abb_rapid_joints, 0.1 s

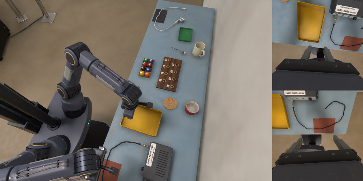R joints -6 11 17 90 -22 88 25, 409 -178 301, 0 0 -100, 0 -100 0, 110. L joints -23 29 -1 76 -16 87 24, 478 103 263, -7 -1 -100, -3 -100 1, 43. Torso joints 453. Camera 589 -181 1085, -12 46 -88, 98 21 -2
T_ROB_R: MoveAbsJ [-5.8,11.0,16.9,90.0,-21.7,87.7,24.9], vmax, fine, tool0;
T_ROB_R: g_MoveTo 110.0;
T_ROB_L: MoveAbsJ [-23.0,29.2,-0.6,75.6,-16.0,86.6,24.1], vmax, fine, tool0;
T_ROB_L: g_MoveTo 42.9;
Set_torso [452.6];

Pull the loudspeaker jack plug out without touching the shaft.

T_ROB_R: MoveAbsJ [-5.7,11.0,16.9,90.0,-21.6,87.7,24.9], vmax, fine, tool0;
T_ROB_L: MoveAbsJ [-22.4,39.1,-0.1,66.7,-14.5,87.2,23.1], vmax, fine, tool0;
T_ROB_L: g_MoveTo 42.3;
